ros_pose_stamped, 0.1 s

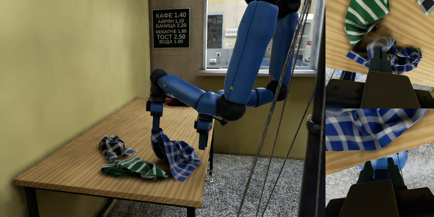R 349 -10 892, 6 4 -100, 16 -99 -3, 32. L 503 146 1001, 16 -8 -98, 48 -87 14, 3. Base. Camera -99 1049 1359, 51 -82 -25, -85 -53 -2
right_pose: {position: {x: 0.3488, y: -0.0102, z: 0.8917}, orientation: {x: -0.996, y: -0.080, z: -0.031, w: 0.018}}
right_gripper: {position: 0.0316}
left_pose: {position: {x: 0.5026, y: 0.1461, z: 1.0012}, orientation: {x: 0.964, y: 0.253, z: 0.066, w: 0.057}}
left_gripper: {position: 0.0028}
base: {forward: 0.0000, left: 0.0000, turn_left: 0.000}

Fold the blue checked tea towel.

right_pose: {position: {x: 0.3446, y: 0.0279, z: 0.8771}, orientation: {x: -0.996, y: -0.088, z: -0.022, w: 0.019}}
left_pose: {position: {x: 0.5078, y: 0.1479, z: 0.9983}, orientation: {x: 0.966, y: 0.241, z: 0.066, w: 0.063}}
left_gripper: {position: 0.0000}
base: {forward: 0.0000, left: -0.0001, turn_left: 0.000}
